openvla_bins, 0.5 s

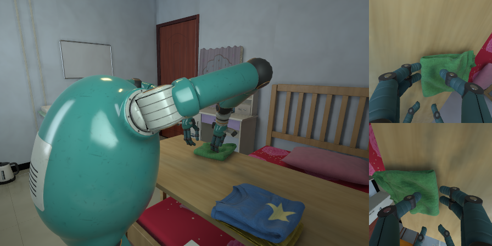R 173 122 1056, -2 83 56, -57 45 -69, 36, tips 0 -27 146, 12 26 146, -12 26 147. L 56 99 1140, 32 89 33, 53 -45 72, 36, tips 0 27 145, 12 -26 147, -12 -26 146. Base. Camera 1273, 1 -97 -24

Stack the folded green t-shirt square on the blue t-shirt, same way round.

131 132 141 132 121 123 73 128 128 128 128 128 128 128 128 128 141 136 124 133 120 123 72 128 128 128 128 128 128 128 128 128 128 128 128
